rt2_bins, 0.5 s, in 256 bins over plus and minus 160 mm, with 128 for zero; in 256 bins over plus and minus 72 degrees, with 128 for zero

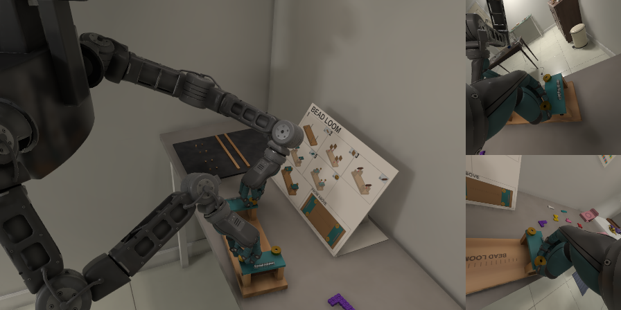R 522 -109 99, 1 1 -100, 96 -27 1, 18, tips 14 29 124, 25 63 126, 6 62 125, -10 44 55. L 526 110 98, -1 0 -100, 71 71 0, 19, tips 16 -29 124, 23 -63 125, 7 -62 125, -10 -43 56. Base. Camera 586 -791 866, -11 82 -56, 99 14 0

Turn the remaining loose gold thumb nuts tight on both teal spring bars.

0 127 128 128 128 128 118 245 125 118 132 129 133 130 128 132 130 128 128 128 128 128 128 128 128 118 244 128 136 130 129 125 129 129 124 130 128 128 128 128 128 128
